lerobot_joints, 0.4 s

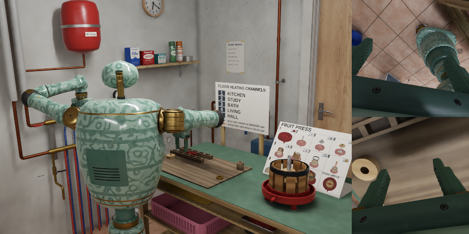R joints 84 35 -87 92 -132 106 62, 499 -174 93, 0 0 -100, -62 -78 0, 68. L joints 155 73 -132 117 152 -121 81, 361 376 295, 0 0 -100, 0 -100 0, 110. Torso joints 387. Base. Camera -1399 -614 714, 95 23 -21, 23 -97 -3
{"right_j1.pos": 84.4, "right_j2.pos": 35.2, "right_j3.pos": -87.1, "right_j4.pos": 92.1, "right_j5.pos": -132.3, "right_j6.pos": 105.9, "right_j7.pos": 61.9, "right_grip.pos": 62, "left_j1.pos": 154.5, "left_j2.pos": 73.1, "left_j3.pos": -131.7, "left_j4.pos": 116.8, "left_j5.pos": 152.3, "left_j6.pos": -121.2, "left_j7.pos": 80.8, "left_grip.pos": 100, "t1.pos": 387.0, "forward.pos": 0.0, "left.pos": 0.0, "turn_left.pos": 0.0}

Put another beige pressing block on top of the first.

{"right_j1.pos": 82.9, "right_j2.pos": 18.2, "right_j3.pos": -86.8, "right_j4.pos": 70.7, "right_j5.pos": -133.4, "right_j6.pos": 103.6, "right_j7.pos": 64.8, "right_grip.pos": 62, "left_j1.pos": 154.6, "left_j2.pos": 73.1, "left_j3.pos": -131.7, "left_j4.pos": 116.9, "left_j5.pos": 152.4, "left_j6.pos": -121.2, "left_j7.pos": 80.9, "left_grip.pos": 100, "t1.pos": 387.1, "forward.pos": -0.1, "left.pos": 0.1, "turn_left.pos": 0.0}
